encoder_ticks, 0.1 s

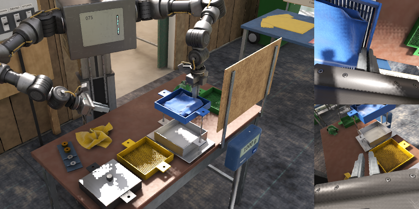R joints 81 53 -102 110 -20 20 63, 492 -126 251, 4 88 -47, 100 -4 0, 12. L joints 106 38 -119 101 -69 9 -8, 531 304 224, 1 0 -100, -34 94 -1, 4. Torso joints 826. Base. Camera 1642 -446 1049, -75 37 -55, 44 90 1
2969,2646,887,3301,1819,2281,2768,12,3258,2476,693,3197,1267,2150,1957,4,826,0,0,2048

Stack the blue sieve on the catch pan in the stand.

2968,2645,887,3300,1819,2281,2768,12,3250,2475,691,3192,1272,2145,1948,0,826,0,0,2048
